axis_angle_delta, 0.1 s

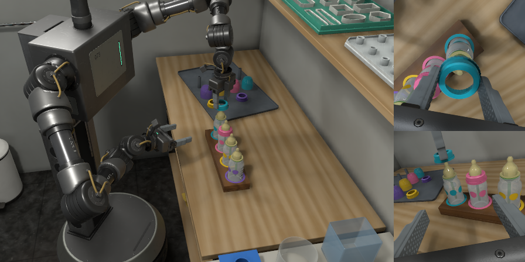R 400 3 965, 52 83 -19, 85 -53 0, 88. L 493 210 996, 0 0 -100, 40 92 0, 53. Base. Camera 854 -1061 1855, -27 75 -61, 94 35 1

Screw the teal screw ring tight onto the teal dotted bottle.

right position: 0.0 0.0 0.0
left position: 0.1 0.0 -1.1; gripper: 4.4
base: 0.0 0.0 0.0
